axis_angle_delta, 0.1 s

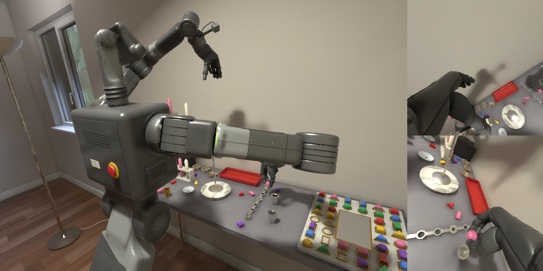R 469 -296 104, 0 0 -100, 61 79 0, 18, tips 15 29 124, 23 63 126, 6 63 125, -10 43 56, -22 42 51. L 420 -66 591, 0 0 -100, -100 0 0, 96, tips 15 12 123, 21 -106 124, 4 -106 125, -13 -107 122, -28 -104 102. Base. Camera -361 -580 608, 76 58 -29, 58 -81 -9

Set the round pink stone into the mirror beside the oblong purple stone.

right position: -1.7 -5.9 -0.7; rotation: -0.01 0.01 1.00 6.5; gripper: 0.3; thumb: 0.0 1.1 -0.3; index: -0.1 -0.5 -0.2; middle: 0.0 -0.7 -0.3; ring: 0.0 0.0 0.0; little: 0.1 0.0 0.0
left position: 0.0 0.0 0.0; rotation: -0.99 -0.10 0.04 0.1
base: 0.0 0.0 0.0
